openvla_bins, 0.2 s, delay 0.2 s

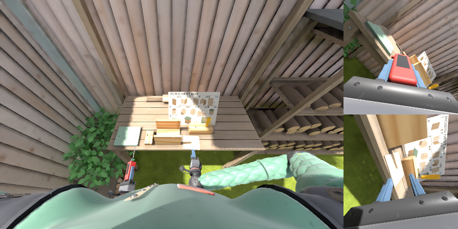R 149 279 811, 5 -50 87, 3 -87 -50, 45. L -267 355 745, -1 -79 61, 71 -43 -56, 42. Base. Head 0 52. Camera 1644, 0 -61 -79

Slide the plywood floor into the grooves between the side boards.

128 129 131 132 128 128 104 128 128 128 128 128 128 74 128 128 128 128 128
